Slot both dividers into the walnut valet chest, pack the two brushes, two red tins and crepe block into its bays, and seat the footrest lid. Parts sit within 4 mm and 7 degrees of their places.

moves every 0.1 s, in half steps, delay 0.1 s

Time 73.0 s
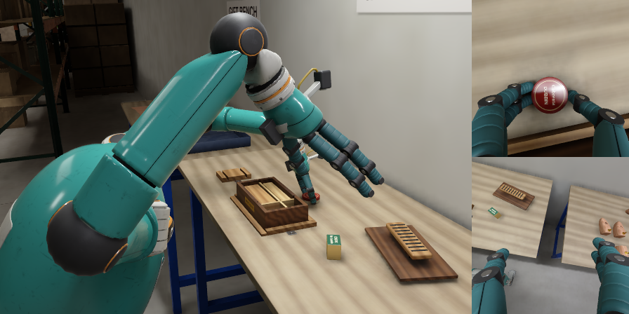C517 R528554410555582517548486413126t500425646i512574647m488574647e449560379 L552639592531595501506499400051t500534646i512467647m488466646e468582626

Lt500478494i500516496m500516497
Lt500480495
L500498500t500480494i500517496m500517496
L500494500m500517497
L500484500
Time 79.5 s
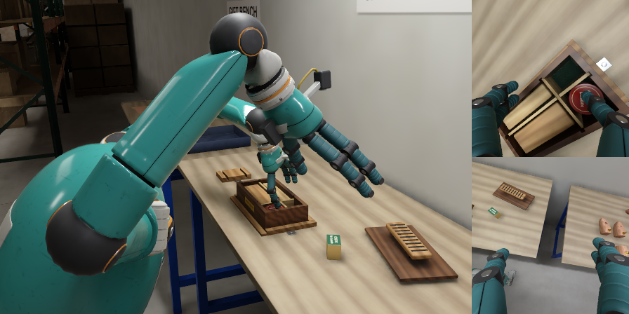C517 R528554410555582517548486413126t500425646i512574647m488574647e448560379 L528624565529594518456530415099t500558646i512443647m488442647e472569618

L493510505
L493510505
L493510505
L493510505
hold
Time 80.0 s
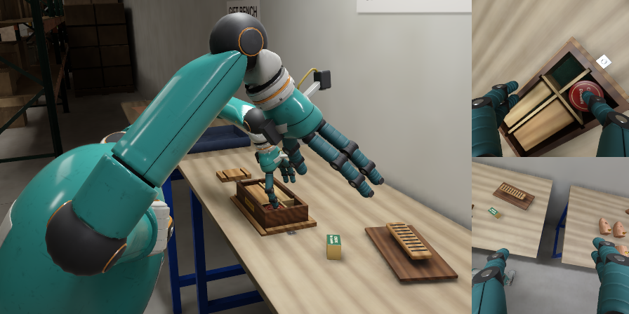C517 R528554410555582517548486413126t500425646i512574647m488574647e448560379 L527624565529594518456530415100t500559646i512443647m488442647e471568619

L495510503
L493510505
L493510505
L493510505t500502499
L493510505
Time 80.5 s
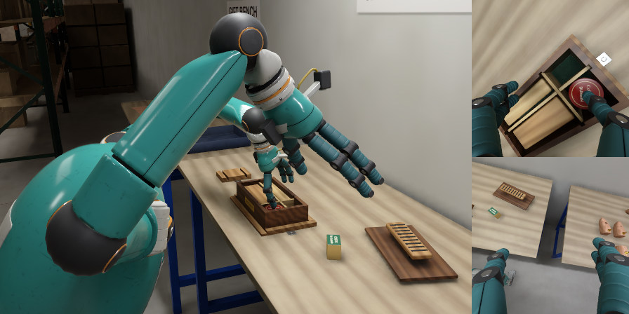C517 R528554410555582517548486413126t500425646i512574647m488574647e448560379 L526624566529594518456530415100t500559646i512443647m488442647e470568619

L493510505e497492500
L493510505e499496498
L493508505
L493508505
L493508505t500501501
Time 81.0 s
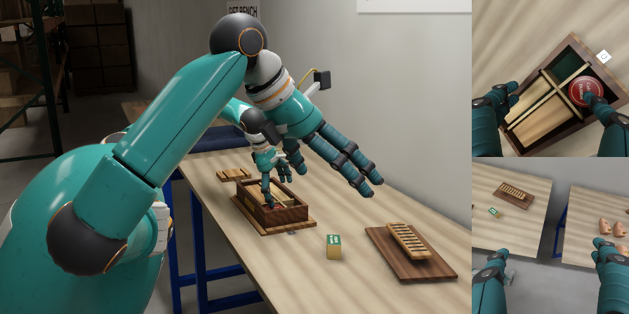C517 R528554410555582517548486413126t500425646i512574647m488574647e449560379 L524624566529594518456529415101t500560645i512443647m488442647e469568620

L493508505
L495506503
L500494503
L504478499
L511466495t500499500
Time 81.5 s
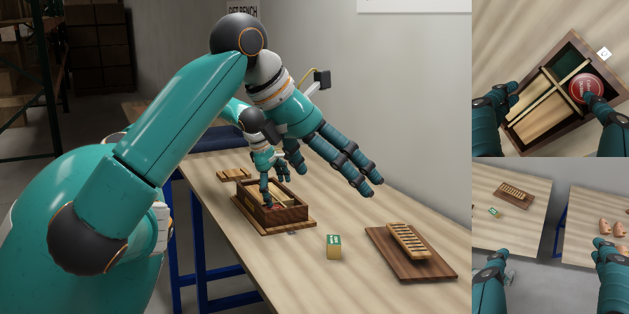C517 R528554410555582517548486413126t500425646i512574647m488574647e449560379 L524623567529594518456530415102t500561646i512443647m488442647e469567620

L511464495
L508478497
hold
hold
L500500500
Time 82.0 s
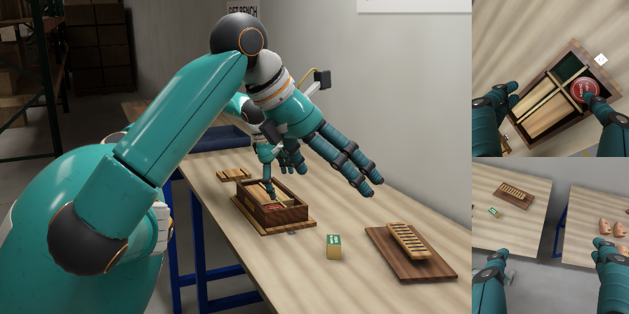C517 R528554410555582517548486413126t500425646i512574647m488574647e449560379 L526617566529594519456531416100t500560646i512443647m488442647e470565618

R501502504t500504500i500496500m500496500 L498498504500498500500
R505514521498494501500t500512500i500488500m500488500 L497496527496492498500
R511528544498488504500 L494494553490484497500
R519540565497484507500t500510499i500490499m500490499 L489490581485478496500
R521550578497480507500t500507499i500489499m500489499 L485488596482474495500e420502564
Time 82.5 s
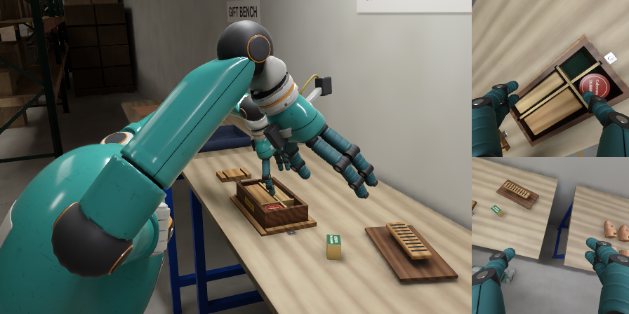C517 R531559418551583520555486417107t500437646i512561647m488561647e452560379 L524615576530594516466526410100t500560646i512443647m488442647e462566626

R521554583497478507500t500506500i500489500m500489500 L485486604481470494500
R521554583496478508500t500506500i500488500m500488500 L485486604481470494500
R524554583496478508500t500506500i500487500m500487500 L485486604482470495500
R523552584497478507500t500507500i500488500m500488500 L485486604482470495500
R523554584497478507500t500508500i500488500m500488500 L486486598482472495500
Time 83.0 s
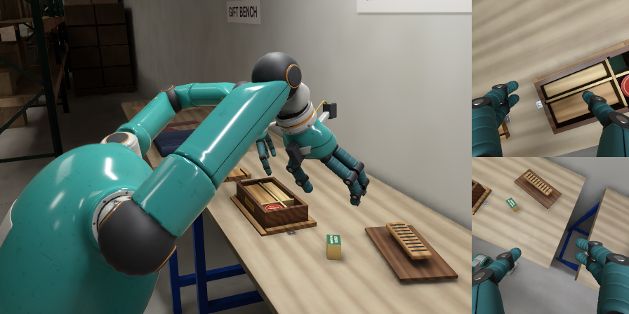C517 R537575444540588527573488432077t500448645i512542646m488542646e467562381 L519611607532595507497509400100t500560646i512443647m488442647e439568639

R523554584496478508500t500509500i500494500m500494500 L487488590484474494500
R523554584496478508500t500509500i500495500m500495500 L490492573487480495500
R524554583497478507500t500509500i500495500m500495500 L492494555492484496500
R524552583497478507500t500509500i500496500m500496500 L496496529
R523552584497478507500t500503500i500497500m500497500e587534551
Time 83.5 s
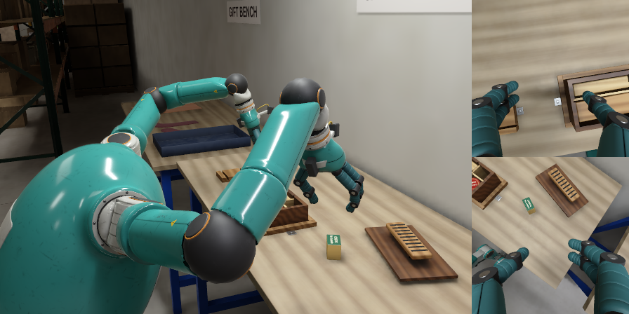C517 R542589464529591530585491447057t500460646i512534647m488534647e493572390 L517609621534594504511500401100t500560646i512442647m488442647e428569642

R523554584497478507500t500512498i500489498m500489498
R521554583495478506500t500501500i500499500m500499500 L500500500498500501500
R523554584495478506500t500510498i500494499m500494499
R523552584497478507500t500499501i500505501m500505501 L500500500500500500500
R523554584497478507500
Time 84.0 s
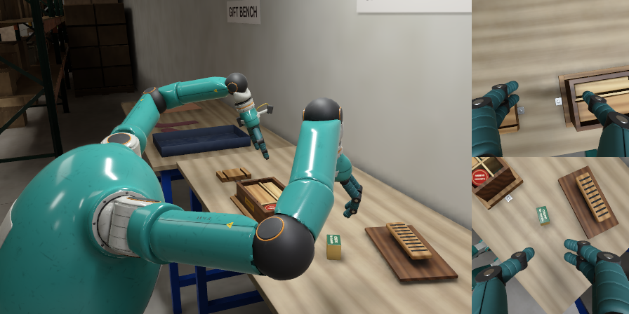C517 R548603487516594531594495466043t500469644i512529646m488529646e513581407 L517609622534594504511500401100t500560646i512442647m488442647e428569642

R521554583497478507500
R521554575497480507500
R519552565498484504500
R512546545498488501500
R506540525498492501500
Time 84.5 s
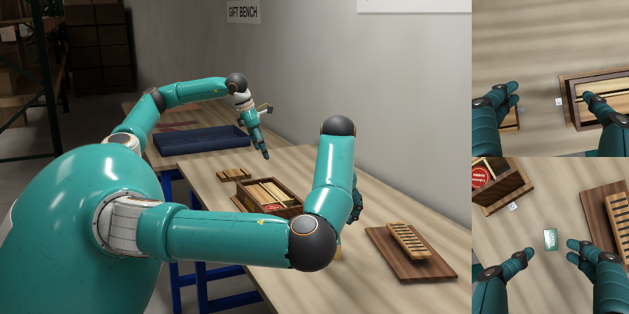C517 R552617506506595530599500483050t500466646i512533647m488533647e523589424 L517609622534594504511500401100t500560646i512442647m488442647e428569642

R502524510
hold
R500500500
hold
R500502500
R500518500503502500500
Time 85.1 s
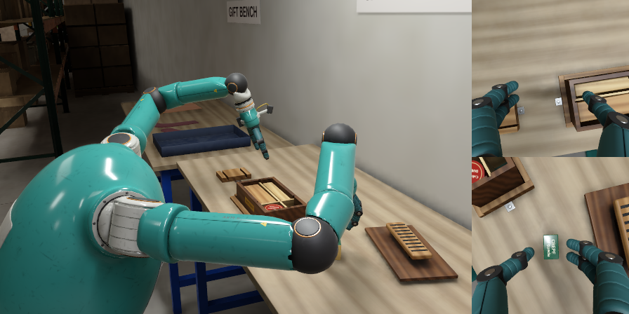C517 R553621507505595530599500484050t500466646i512533647m488533647e523591425 L517609621534594504511500401100t500560646i512442647m488442647e428569642

R500536500
R502546499500502500500
R503546500500502500500
R501540502500502500500
R500530500500502500500
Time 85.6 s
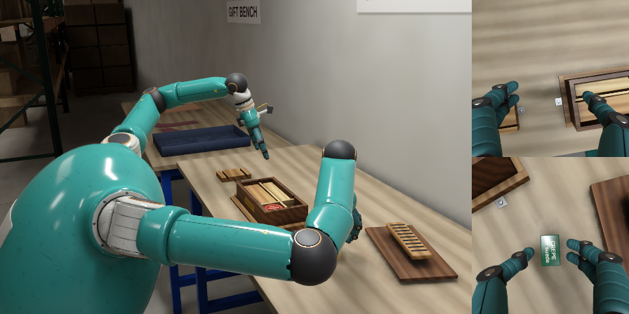C517 R553632507505595531598500482050t500466646i512533647m488533647e523596423 L517609622534594504511500401100t500560646i512442647m488442647e428569642

R498514501
R500504500
R500500500
hold
Rt500504500i500496500m500496500
Rt500505500i500495500m500495500
Rt500505500i500495500m500495500
Rt500505500i500495500m500495500
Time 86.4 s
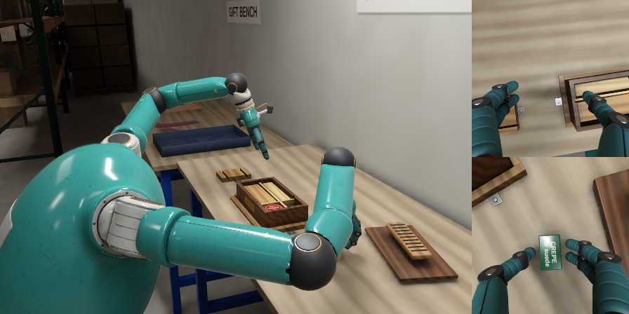C517 R553633507505595531598500482043t500469646i512530647m488530647e522597423 L517609621534594504511500401100t500560646i512442647m488442647e428569642

Rt500505500i500495500m500495500
Rt500506500i500495500m500495500
Rt500506500i500495500m500495500
Rt500506500i500495500m500495500
Rt500501500i500499500m500499500
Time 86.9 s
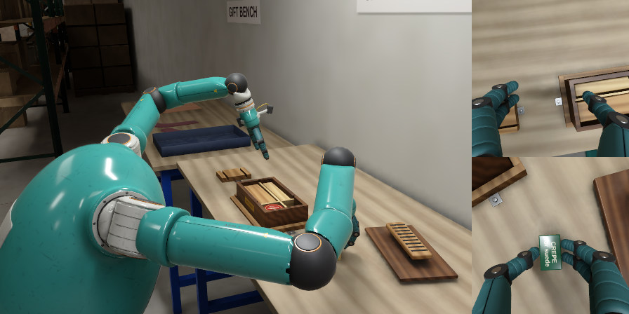C517 R553633507505595531598500482030t500476646i512523647m488523647e522597423 L517609621534594504511500401100t500560646i512442647m488442647e428569642

Rt500507497i500495498m500495498
Rt500513495i500491497m500491497
Rt500518493i500487496m500487496
Rt500516494
R500496500t500516494i500487496m500487496
R500490500
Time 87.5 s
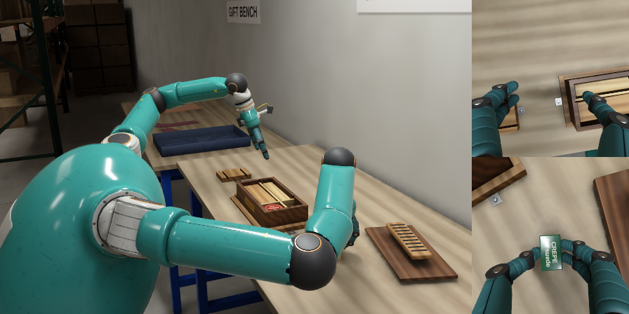C517 R553633507505595531598500482027t500478645i512522646m488522646e522597423 L517609621534594504511500401100t500560646i512442647m488442647e428569642

R500478500
R500464500
R500440503e504466509
R496420508500498500500
R489416522500494500500
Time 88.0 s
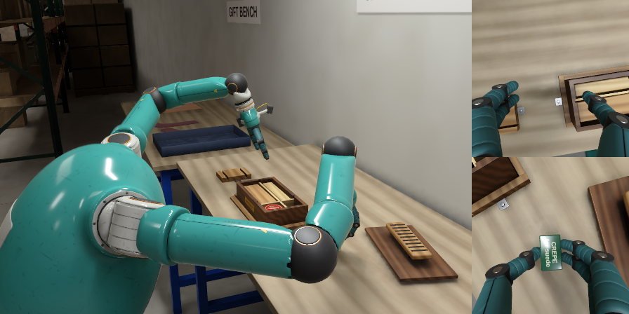C517 R553623508505595531598500482027t500478645i512522646m488522646e523590425 L517609621534594504511500401100t500560646i512442647m488442647e428569642

R480426541500492500500
R474454557500488500500
R470482565500486500500
R475504554500488500500
R482510537500490500500
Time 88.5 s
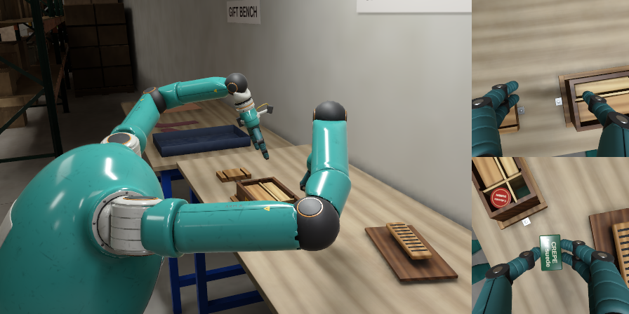C517 R547610521502595531600500492027t500478645i512522646m488522646e527586438 L517609622534594504511500401100t500560646i512442647m488442647e428569642

R491508519
hold
hold
R500500500
B500500501
B500498509
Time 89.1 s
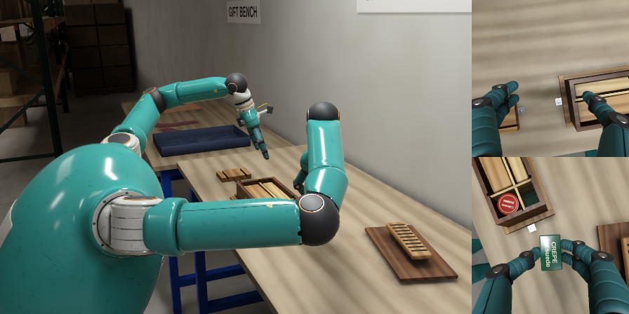C517 R545612524501595531600500495027t500478645i512522646m488522646e527587440 L517609621534594504511500401100t500560646i512442647m488442647e428569642

B500493524
B500489542
B500486555
B500484564
B499482567
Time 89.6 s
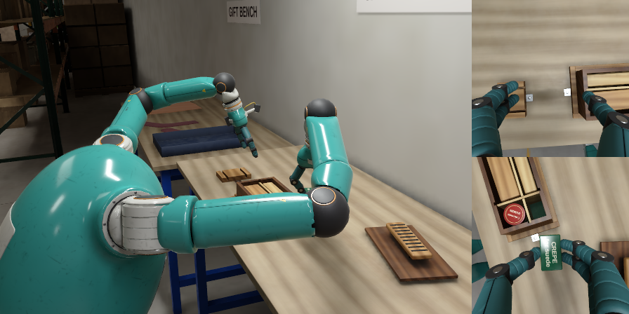C517 R542612538497595531600500508027t500478645i512522646m488522646e538587454 L501609630533594508524500403100t500560646i512442647m488442647e407569638

B499483565
B500485557
B500489545
B500493529
B500497512
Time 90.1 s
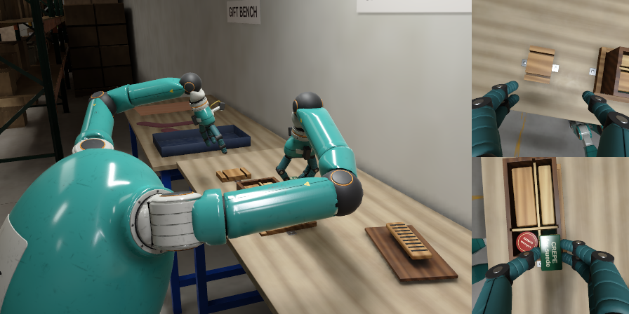C517 R535612557490595530596500529027t500478645i512522646m488522646e547587473 L475609639531594515544500410100t500560646i512442647m488442647e383569628

hold
hold
hold
hold
hold
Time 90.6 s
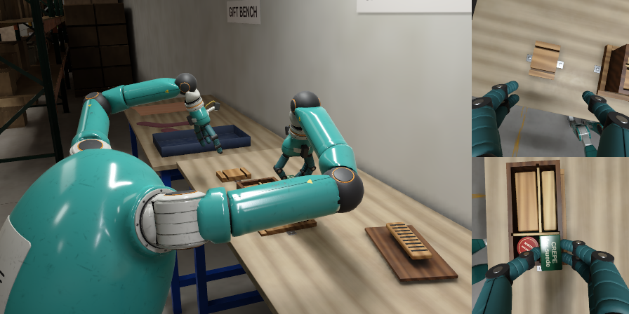C517 R534612558490595530595500530027t500478645i512522646m488522646e547587473 L474609640530594515545500411100t500560646i512442647m488442647e383569628

R499516498
R497532500500502497500
R499538498
R500538500
R500536500
R500530500
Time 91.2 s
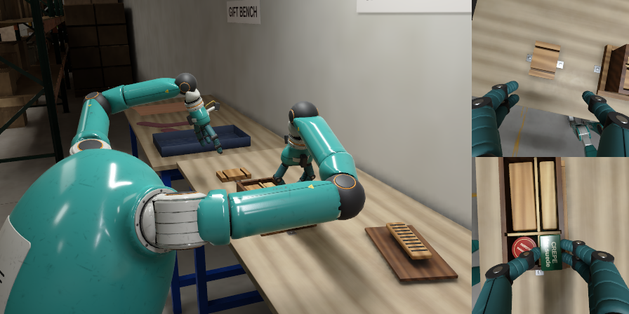C517 R534620558492595530596499529027t500478645i512522646m488522646e547591471 L474609640530594515545500411100t500560646i512442647m488442647e383569628

R500516500
hold
Rt500515495m500487496
hold
R500500500t500511497i500490497m500490497
Rt500504499i500497499m500497499
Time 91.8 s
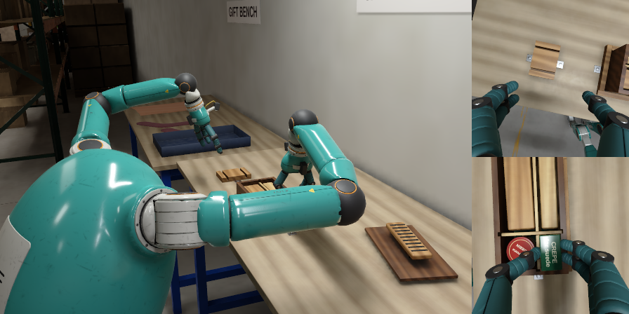C517 R534623558492595530596499529027t500478645i512522646m488522646e548593471 L474609640530594515545500411100t500560646i512442647m488442647e383569628

Rt500499500i500501500m500501500
Rt500498500i500502500m500502500
Rt500497500i500503500m500503500
Rt500497500i500504500m500504500
Rt500490500i500509500m500509500
hold
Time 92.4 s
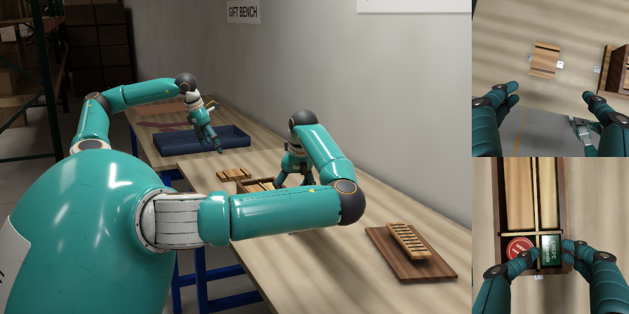C517 R534623558492595530596499529036t500474646i512526647m488527647e548593471 L474609640530594515545500411100t500560646i512442647m488442647e383569628

hold
hold
hold
hold
R507480493500502500500t500496500i500504500m500504500
R519460482t500494500i500506500m500506500
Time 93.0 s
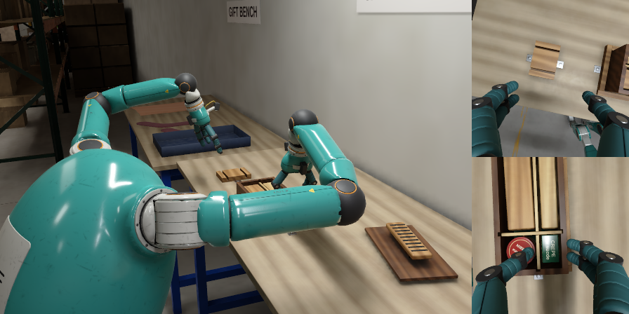C517 R534623558492595530596499529051t500465646i512533647m488534647e548592471 L474609640530594515545500411100t500560646i512442647m488442647e383569628

R542462463500506500500
R566478444500508500500
R578490433501508502500
R578498430501508502500
R579500432500510500500
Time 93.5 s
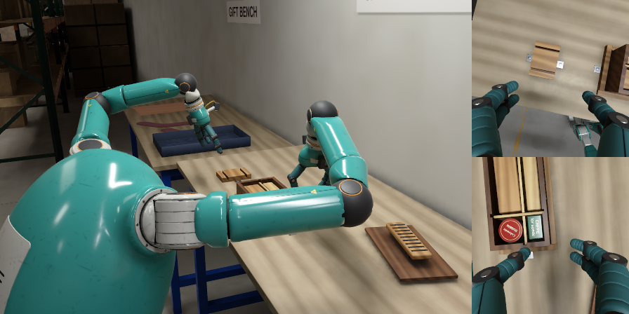C517 R549616545493595531597500523062t500460646i512539647m488539647e548589456 L474609640530594515545500411100t500560646i512442647m488442647e383569628

R578500433500510500500
R578500433500510500500
R579502432500510500500
R579500432500510500500
R579498432502510499500
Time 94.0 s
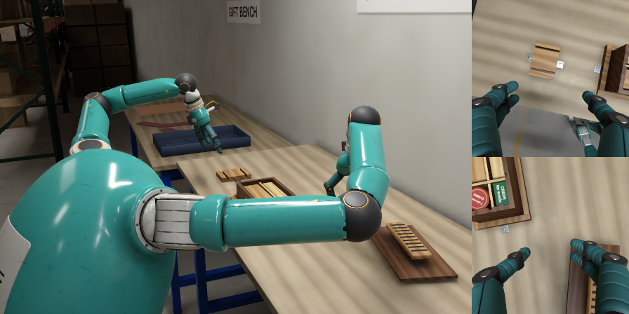C517 R571616527496595532599500514062t500460646i512539647m488539647e547588443 L474609640530594515545500411100t500560646i512442647m488442647e383569628

R579500432502508499500
R578502433500508500500
R573504437500508500500
R565506442500508500500
R549512458500508500500
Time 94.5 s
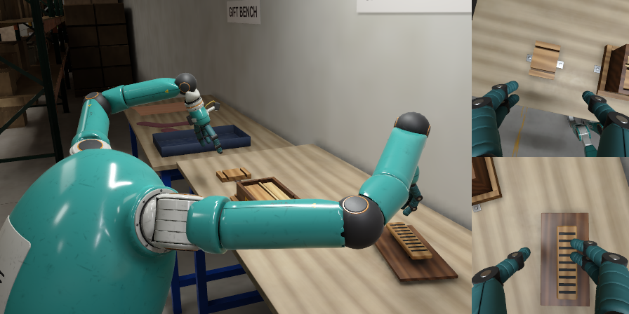C517 R593617507498594533600500506062t500460646i512539647m488539647e546587437 L474609640530594515545500411100t500560646i512442647m488442647e383569628

R532518473
R515514487
R505506497
hold
hold
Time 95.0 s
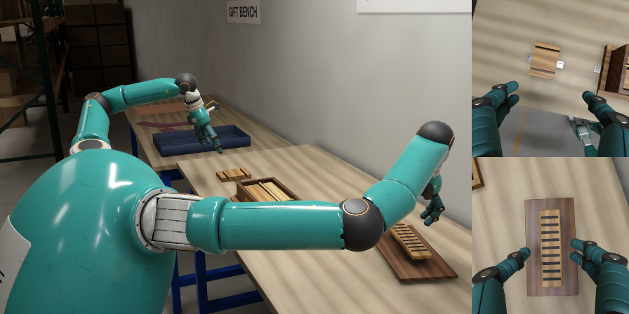C517 R597619504499594533600500504062t500460646i512539647m488539647e546588437 L474609640530594515545500411100t500560646i512442647m488442647e383569628

R498518501
R498536501502502499500
R500546500
R500546500
R500540500
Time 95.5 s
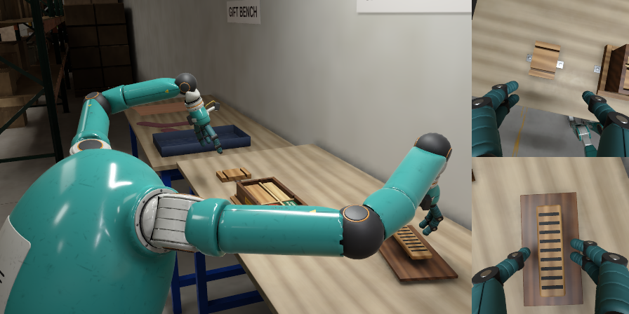C517 R597628504499594534600500503062t500460646i512539647m488539647e545592434 L474609640530594515545500411100t500560646i512442647m488442647e383569628

R498528501
R498514501
R500504500
hold
hold
Rt500504500i500496500m500496500
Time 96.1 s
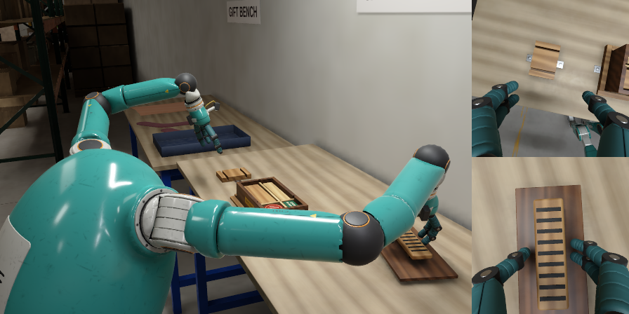C517 R597632504499594534600500503062t500460646i512539647m488539647e545593434 L474609640530594515545500411100t500560646i512442647m488442647e383569628

Rt500505500i500495500m500495500
Rt500505500i500495500m500495500
Rt500505500i500495500m500495500
Rt500505500i500495500m500495500
Rt500505500i500495500m500495500
Rt500505500i500495500m500495500
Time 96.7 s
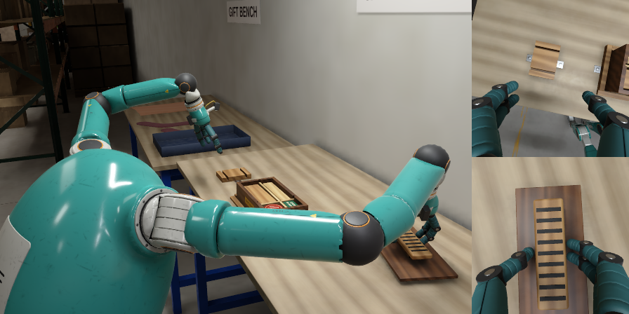C517 R597632504499594534600500503048t500467646i512532647m488532647e545593434 L474609640530594515545500411100t500560646i512442647m488442647e383569628

Rt500502500i500499500m500499500
Rt500511497i500492498m500492498
Rt500522493i500484496m500484496
Rt500530488i500477493m500477493
R500496500
R500490500t500529489i500476493m500476493
R500474500
R500456500e502476506
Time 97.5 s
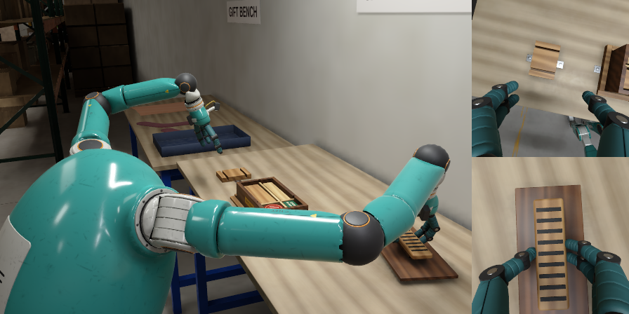C517 R597631504499594534600500503042t500471645i512530646m488530646e545592434 L474609640530594515545500411100t500560646i512442647m488442647e383569628

R496430505
R486408512
R470412533500496500500
R451432552500492500500
R438462568500492500500
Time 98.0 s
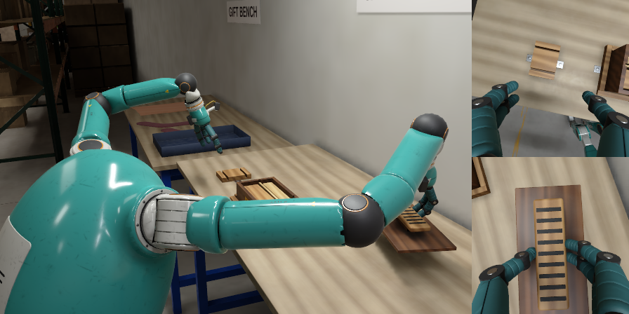C517 R592612509499594534600500505042t500471645i512530646m488530646e546585439 L474609640530594515545500411100t500560646i512442647m488442647e383569628

R431482575500492500500
R428496578500490500500
R428498578501490502500
R428500578501490502500
R428498578500490500500
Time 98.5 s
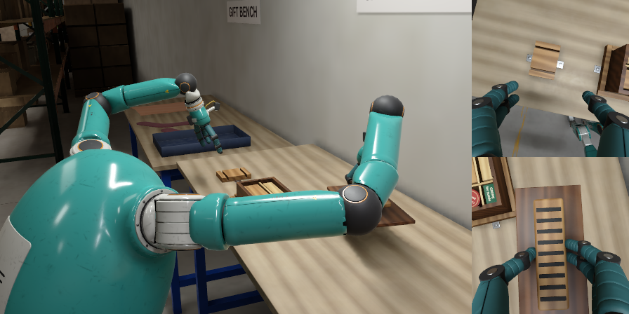C517 R574609529496594534599500513042t500471645i512530646m488530646e548586450 L474609640530594515545500411100t500560646i512442647m488442647e383569628

R428500578500490500500
R429500577500490500500
R429500577501490502500
R428498575501490502500
R433498572500492500500
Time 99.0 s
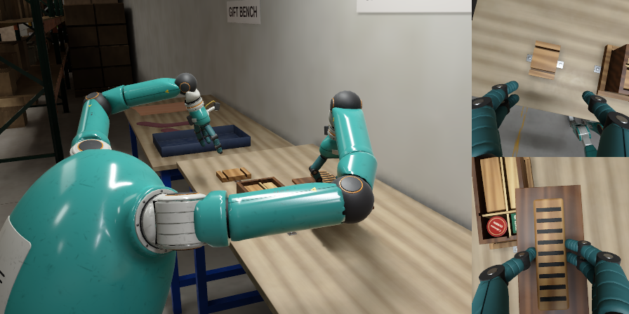C517 R554609550492594533597500522042t500471645i512530646m488530646e548587466 L474609640530594515545500411100t500560646i512442647m488442647e383569628

R439498567500492500500
R450498554500494500500
R462498539502494499500
R479498519
hold
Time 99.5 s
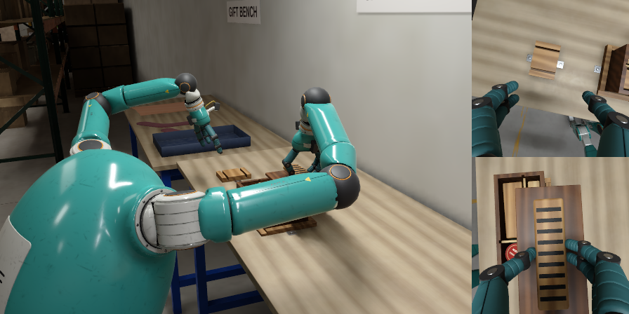C517 R540610565491594533596500528042t500471645i512530646m488530646e546586478 L474609640530594515545500411100t500560646i512442647m488442647e383569628

R500496500
hold
R497498502
R480500509
R459504519
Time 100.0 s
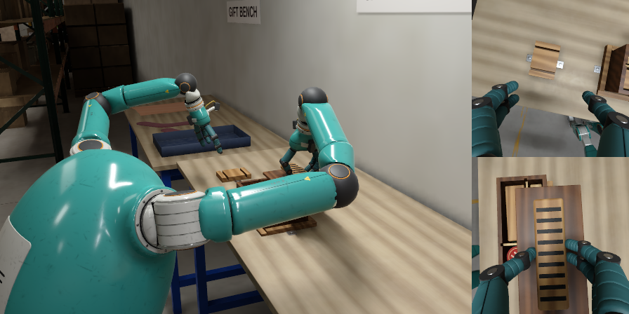C517 R539610566491594533596500528042t500471645i512530646m488530646e545586479 L474609640530594515545500411100t500560646i512442647m488442647e383569628

R444504527
R436506530
R436506530
R442510529
R459516522
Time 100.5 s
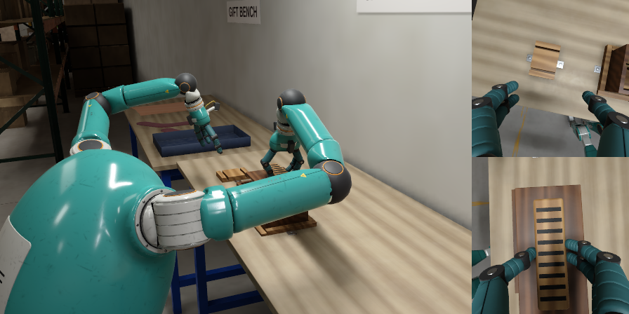C517 R524612573491594533596500528042t500471645i512530646m488530646e543587488 L474609640530594515545500411100t500560646i512442647m488442647e383569628

R478524511
R494524502
R499518498
R500514500
R500510500
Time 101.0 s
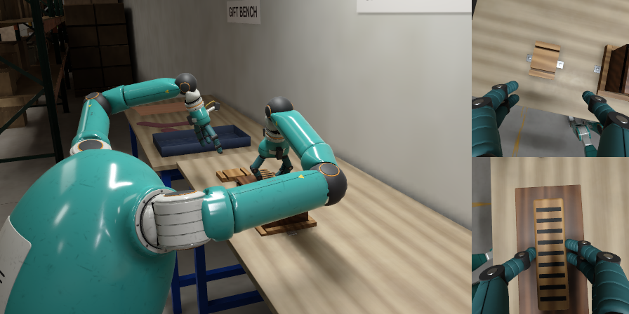C517 R519618575491594533596500528042t500471645i512530646m488530646e542590489 L474609640530594515545500411100t500560646i512442647m488442647e383569628

R500504500
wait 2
R500504500t500515496i500488497m500488497
Rt500499500i500499500m500499500
Rt500498500i500501500m500501500
Rt500498500i500502500m500502500
Rt500497500i500504500m500504500
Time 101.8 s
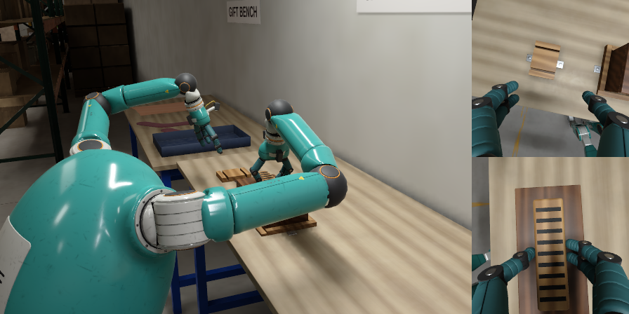C517 R520619575491594533596499528046t500468645i512532646m488532646e543591489 L474609640530594515545500411100t500560646i512442647m488442647e383569628

Rt500492500i500508500m500508500
Rt500487500i500512500m500512500
Ri500509500m500509500
hold
Ri500502500m500502500
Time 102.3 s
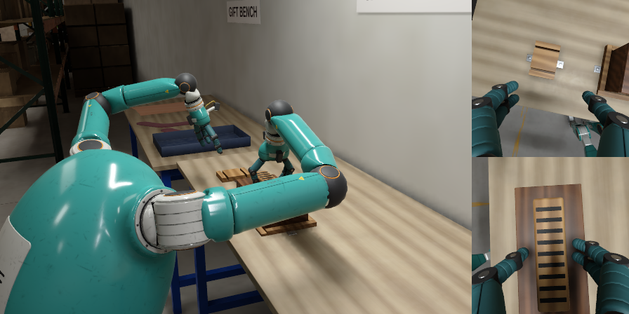C517 R519619575491594533596500529070t500456645i512543647m488543647e542591489 L474609640530594515545500411100t500560646i512442647m488442647e383569628

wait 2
R500486500
R500462500
R501438494
R504424485
R508420473
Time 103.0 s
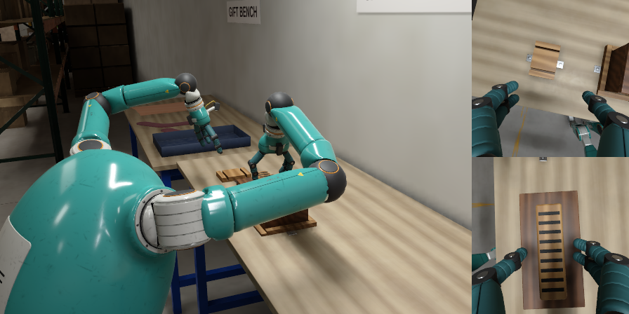C517 R520607574491594533596500529071t500455645i512543647m488543647e542584489 L474609640530594515545500411100t500560646i512442647m488442647e383569628

R512424462
R513438459
R511454463
R507474475
R503490490
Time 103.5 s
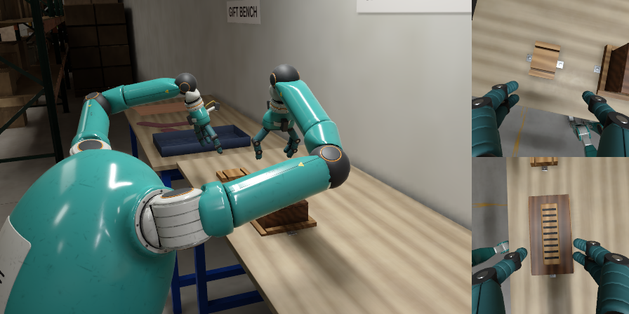C517 R523593565491594533596500528071t500455645i512543647m488543647e543577484 L474609640530594515545500411100t500560646i512442647m488442647e383569628

hold
R500500500
hold
hold
hold
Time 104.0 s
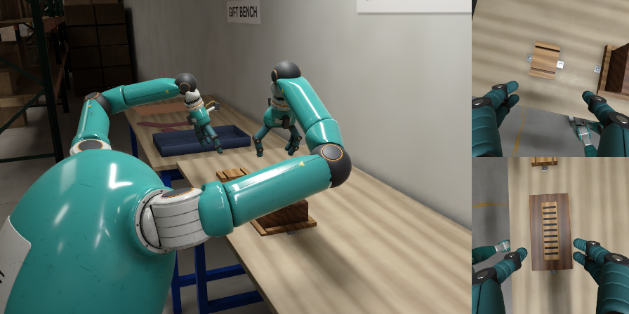C517 R523592565490594533596500529071t500455645i512543647m488543647e543577484 L474609640530594515545500411100t500560646i512442647m488442647e383569628

hold
hold
hold
hold
hold
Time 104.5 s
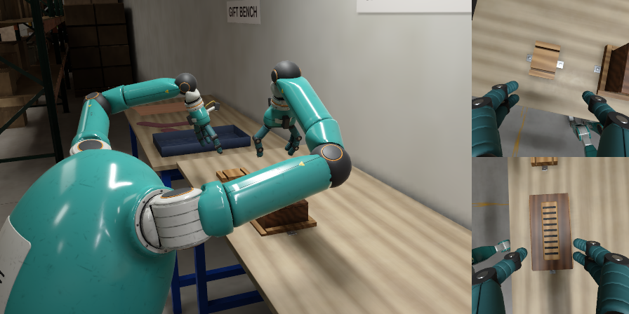C517 R523592565490594533596500528071t500455645i512543647m488543647e543577484 L474609640530594515545500411100t500560646i512442647m488442647e383569628

done
